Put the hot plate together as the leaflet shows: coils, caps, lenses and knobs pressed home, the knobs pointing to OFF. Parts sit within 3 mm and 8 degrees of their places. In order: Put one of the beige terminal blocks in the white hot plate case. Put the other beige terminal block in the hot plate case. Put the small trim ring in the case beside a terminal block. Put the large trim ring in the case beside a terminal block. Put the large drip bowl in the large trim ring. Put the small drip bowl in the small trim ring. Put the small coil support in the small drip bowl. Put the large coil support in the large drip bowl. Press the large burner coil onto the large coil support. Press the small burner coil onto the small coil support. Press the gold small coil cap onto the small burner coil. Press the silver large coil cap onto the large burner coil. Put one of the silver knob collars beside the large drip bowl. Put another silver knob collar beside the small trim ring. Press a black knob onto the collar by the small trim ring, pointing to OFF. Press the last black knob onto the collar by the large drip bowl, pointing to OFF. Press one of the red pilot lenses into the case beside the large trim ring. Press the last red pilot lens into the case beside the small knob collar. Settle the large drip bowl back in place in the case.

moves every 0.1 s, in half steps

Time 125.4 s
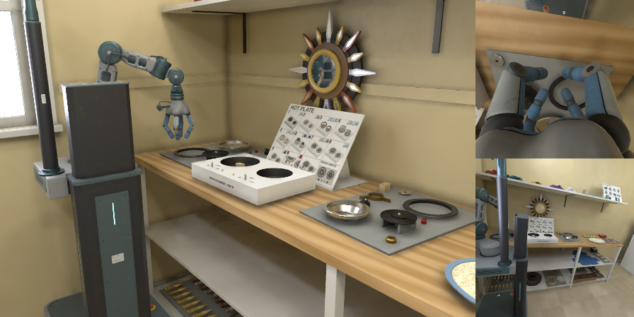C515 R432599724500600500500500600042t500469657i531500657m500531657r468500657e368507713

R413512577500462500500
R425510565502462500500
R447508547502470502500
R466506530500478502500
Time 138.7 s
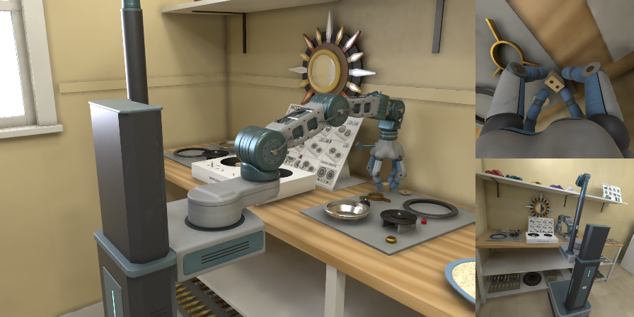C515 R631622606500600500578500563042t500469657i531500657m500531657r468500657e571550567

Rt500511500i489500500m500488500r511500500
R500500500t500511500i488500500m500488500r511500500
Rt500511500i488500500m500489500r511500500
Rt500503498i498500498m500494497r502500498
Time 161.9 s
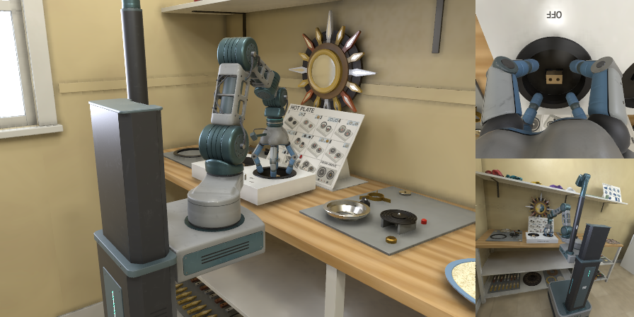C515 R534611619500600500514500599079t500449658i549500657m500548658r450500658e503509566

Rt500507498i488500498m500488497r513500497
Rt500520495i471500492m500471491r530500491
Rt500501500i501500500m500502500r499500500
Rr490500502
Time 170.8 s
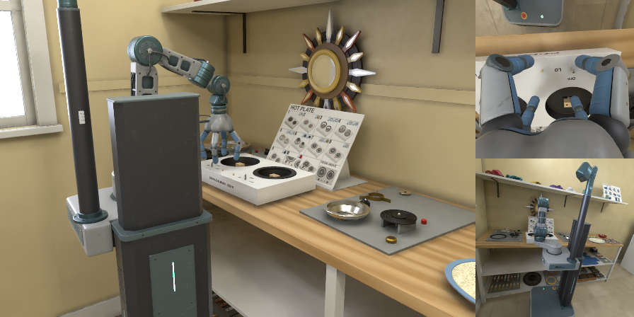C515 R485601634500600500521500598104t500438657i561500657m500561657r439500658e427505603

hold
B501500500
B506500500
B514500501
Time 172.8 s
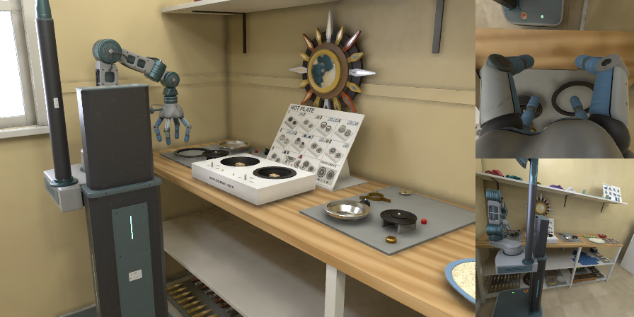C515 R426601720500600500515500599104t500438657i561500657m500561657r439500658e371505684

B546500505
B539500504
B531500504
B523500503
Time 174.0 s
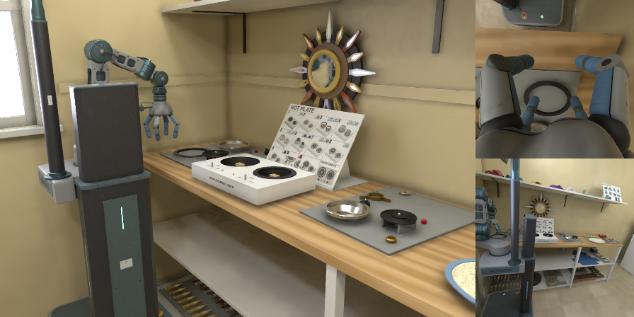C515 R412601738500600500513500599104t500438657i561500657m500561657r439500658e358505702

R534508518
R560514531
R579520541500502500500
R589524545
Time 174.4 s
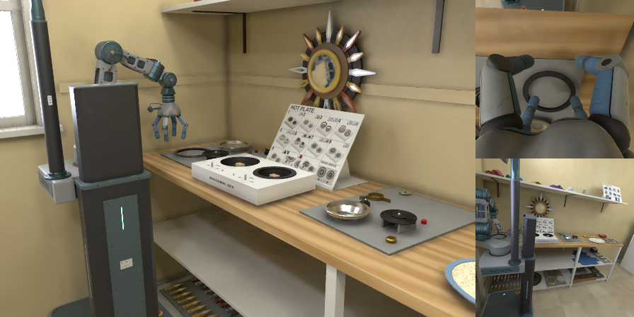C515 R424604744500600499514501599104t500438657i561500657m500561657r439500658e370507708

R591526545
R583524541
R570522535502502498500
R550516525
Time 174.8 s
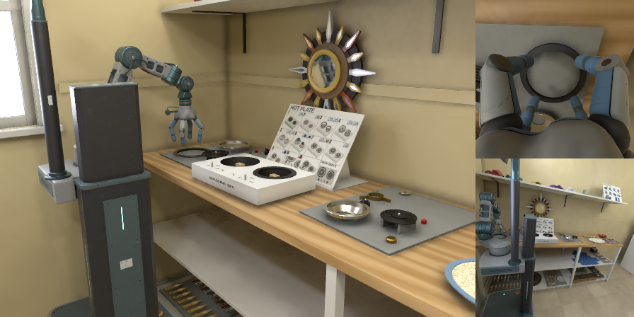C515 R441609752500600499515501599104t500438657i561500657m500562657r439500658e387513716

R532510518
R514504510
R504502504502500500500
R500500500
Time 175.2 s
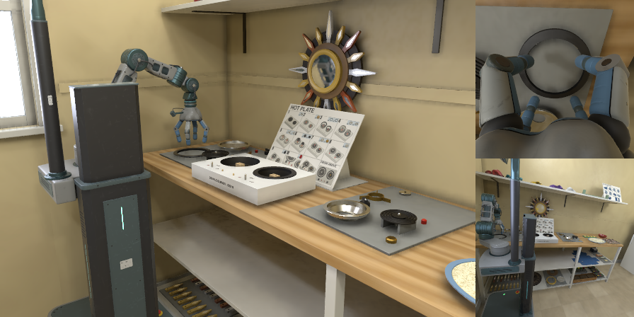C515 R445610755500600500515500599104t500438657i561500657m500562657r439500658e391515718

hold
hold
R500526500
R500552500
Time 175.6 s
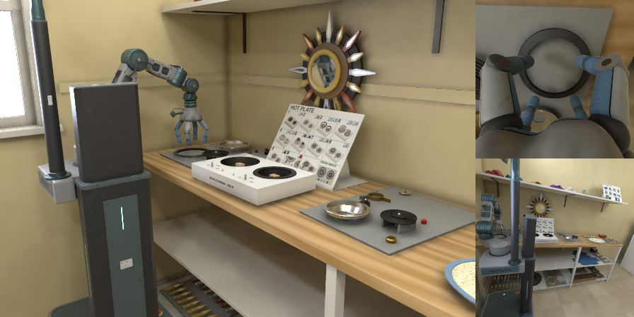C515 R445612755500600500515500599104t500438657i561500657m500562657r439500658e392515718

R500560500
R500550500
R500536500
R500524500t500495500i506500500m500506500r494500500
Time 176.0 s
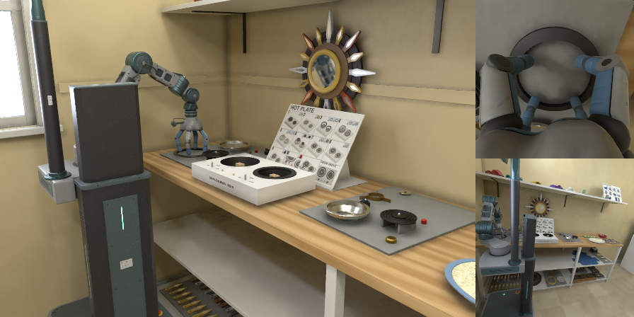C515 R445623755500600500515500599104t500438657i561500657m500562657r439500658e395518721

R500514500t500483500i518500500m500518500r482500500
Rt500472500i529500500m500529500r471500500
Rt500474500i527500500m500528500r470500499
R500502500t500471497i531500497m500533496r466500495
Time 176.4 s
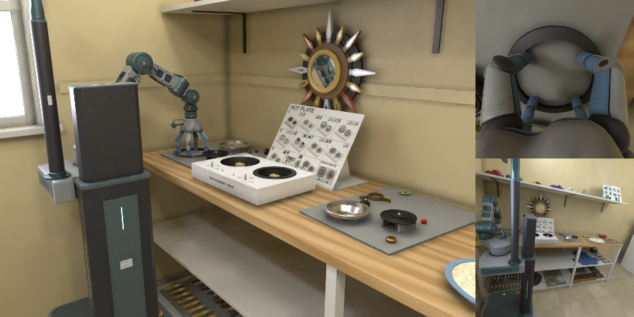C515 R445624755500600500515500599115t500432662i567500661m500566662r433500662e396518721

R500490498t500466492i536500492m500538491r461500490
R500478498t500462489i541500488m500544486r457500486
R500476500t500459486i545500484m500548482r454500483
Rt500456483i549500481m500551479r451500480
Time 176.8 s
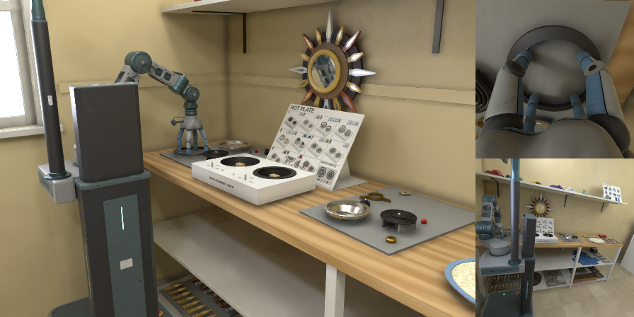C515 R445620754500600500515500599115t500431666i567500666m500566666r433500666e394517720

Rt500452478i552500476m500556474r447500475
Rt500448475i557500472m500560470r443500471
Rt500444471i561500468m500564466r439500467
R500488500t500444472i564500464m500568462r435500463
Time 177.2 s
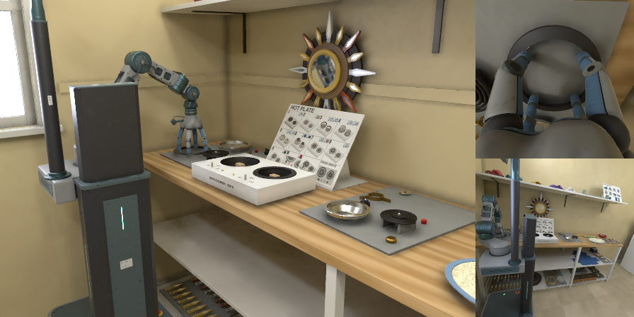C515 R445620755500600500515500599115t500431665i567500666m500566666r433500666e394517720

R500470500i567500461m500568461r433500461
R506440490
R516412474
R531412450
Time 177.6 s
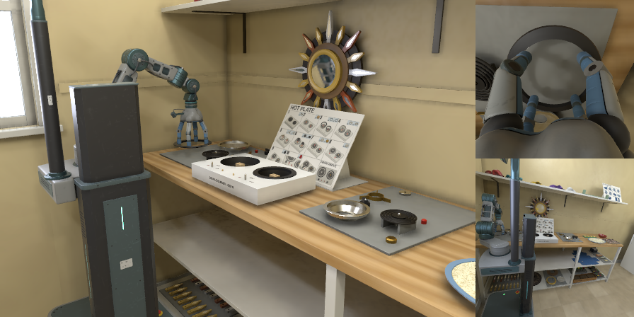C515 R447609752500600500515500599115t500431665i567500666m500566666r433500665e391514716

R549436421
R563466401
R569484393
R567494393
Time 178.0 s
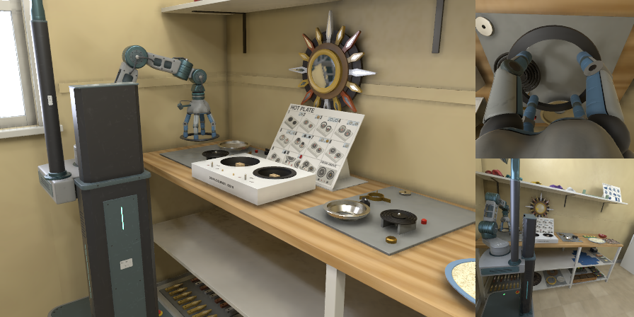C515 R458599733500600500515500599115t500431665i567500666m500566666r433500665e395511708

R567498395
R565504395
R565506395
R565508395
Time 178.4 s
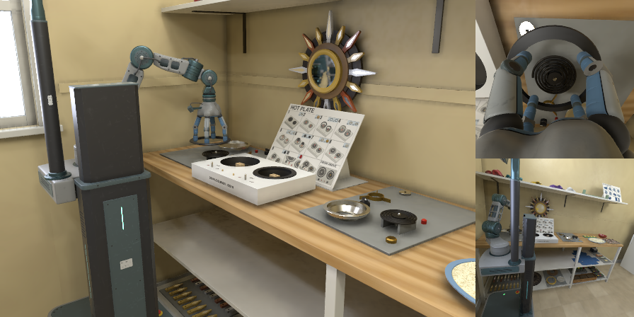C515 R472600711500600500515500599115t500431665i567500666m500566666r433500665e405512700

R567508393
R567510393
R567510395
R565512395
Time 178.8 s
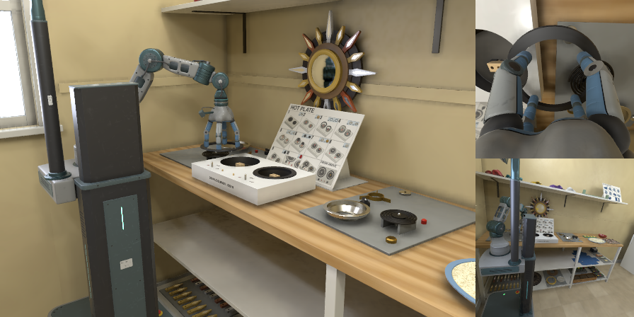C515 R486602689500600500515500599115t500431665i567500666m500566666r433500665e417515690

R565512395
R563512399
R555512411
R541510433
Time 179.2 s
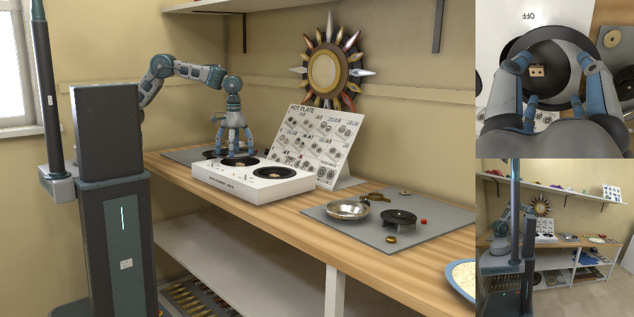C515 R499604668499600500515500599115t500431665i567500666m500566666r433500665e430521679

R529506454
R518504474
R508502488
hold
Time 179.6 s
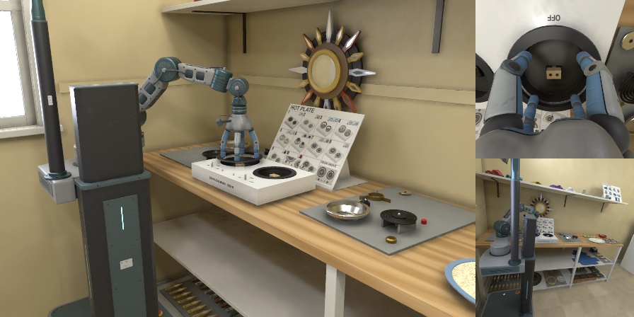C515 R503606661500600500515500599115t500431665i567500666m500566666r433500665e435523674

hold
hold
hold
R500502500
R500506500
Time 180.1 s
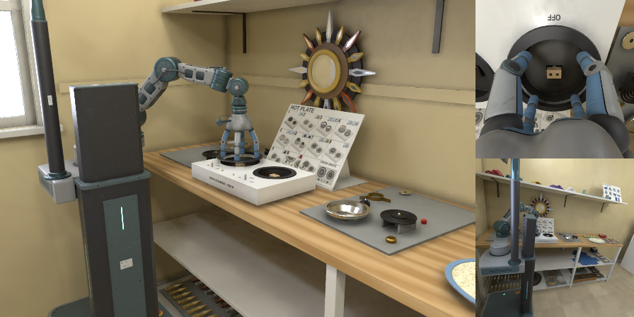C515 R503606661500600500515500599115t500431665i567500666m500566666r433500665e435523674

R500508500
R500508500
R500508500
R498508500
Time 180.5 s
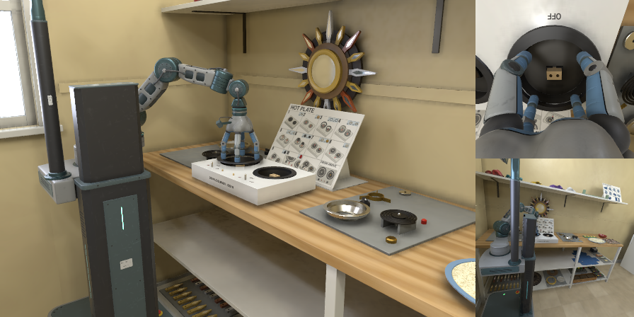C515 R504607661500600500515500599115t500431665i567500666m500566666r433500665e435524674

R498508500
R500508502
R500508502
R500508500
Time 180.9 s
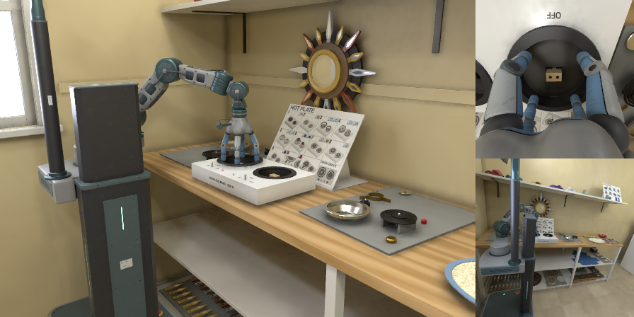C515 R503609661500600500515500599115t500431665i567500666m500566666r433500665e435524675

R498506500
R500504500
R500504502
R500504500
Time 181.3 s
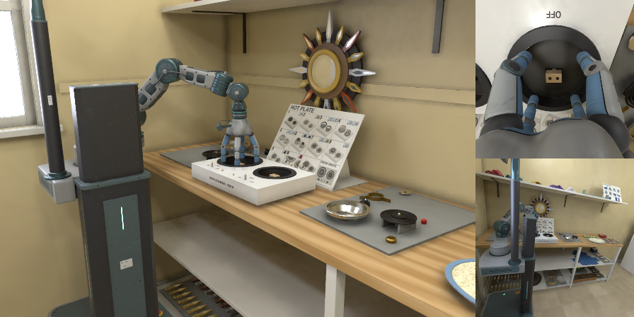C515 R503610661500600500515500599115t500431665i567500666m500566666r433500665e436525675

hold
R500500500
hold
hold
hold
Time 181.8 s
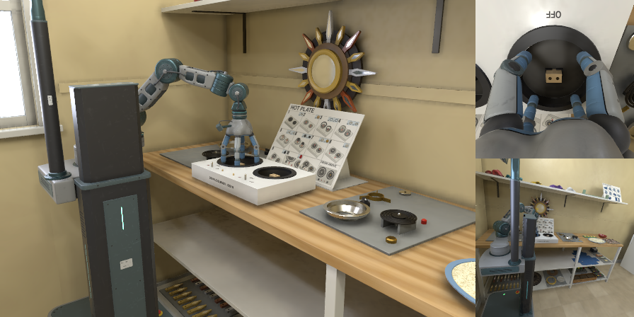C515 R503610661500600500515500599115t500431665i567500666m500566666r433500665e436525674

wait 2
Rt500448476i562500467m500563467r438500468
R500502498t500480490i526500488m500527488r475500489
Rt500486492i518500491m500519491r483500491
R498504498t500490494i512500493m500513493r486500493
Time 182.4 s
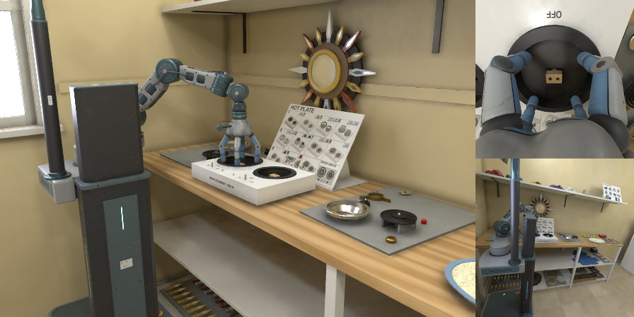C515 R503611661500600500515500599115t500431661i567500662m500566662r433500662e436525674

Rt500500497i504500496m500505496r495500496
R500504498t500505498i499500497m500499497r502500497
Rt500507499i495500498m500495498r504500498
Rt500503500i498500499m500498499r506500499
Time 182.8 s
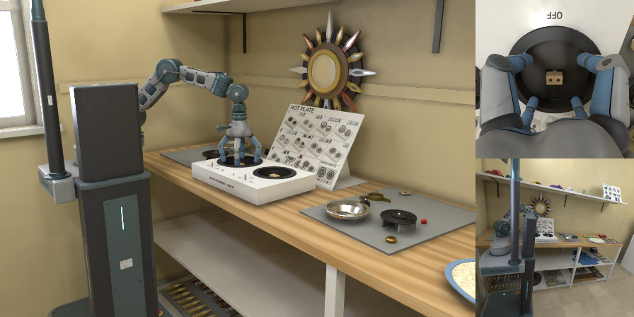C515 R503612661500600500515500599108t500437658i565500658m500564658r435500658e436525674

Rt500503500i496500500m500496500r504500500
Rt500506500i491500500m500491500r509500500
Rt500521497i469500496m500469495r529500496
Rt500505499i491500499m500491499r509500499
Rt500495500i507500500m500508500r493500500
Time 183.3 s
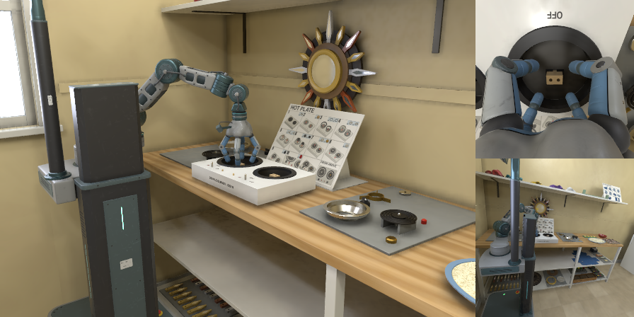C515 R503612661500600500515500599074t500451656i545500656m500544656r455500656e436525674

Rt500488501i516500501
Rm500512501
hold
hold
